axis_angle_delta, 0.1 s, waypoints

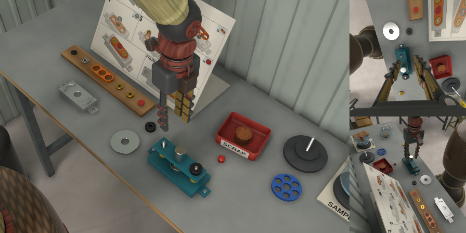R 516 77 150, 0 0 -100, 99 15 0, 42. Camera 176 -401 867, 37 52 -77, 84 -54 4

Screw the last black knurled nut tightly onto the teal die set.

position: 0.1 4.3 0.0; rotation: 0.00 -0.01 1.00 24.5
